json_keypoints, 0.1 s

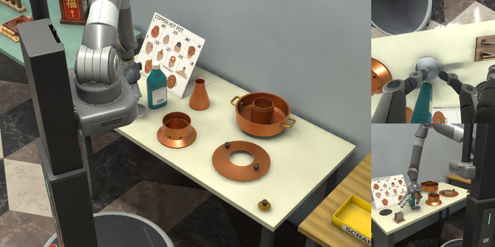R 283 414 82, 1 -1 -100, -24 97 -2, 25, tips 0 -25 176, 30 125 156, 0 23 178, -30 125 156. Base. Camera -274 -1460 1546, 31 71 -64, 92 -40 0
{"arm": {"points": [282.2, 415.8, 201.9, 288.5, 392.1, 82.3, 277.8, 436.2, 81.6], "thumb": [0.0, -25.5, 175.6], "index": [30.3, 125.2, 156.4], "middle": [0.0, 23.2, 177.8], "ring": [-30.3, 125.2, 156.4]}, "base": [0.0, 0.0, 0.000]}

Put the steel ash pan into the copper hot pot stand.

{"arm": {"points": [295.0, 405.7, 201.8, 306.0, 383.5, 82.2, 286.5, 425.0, 81.5], "thumb": [0.0, -25.2, 175.4], "index": [30.3, 125.1, 156.5], "middle": [0.0, 22.5, 178.0], "ring": [-30.3, 125.2, 156.5]}, "base": [-0.2, 0.0, 0.000]}
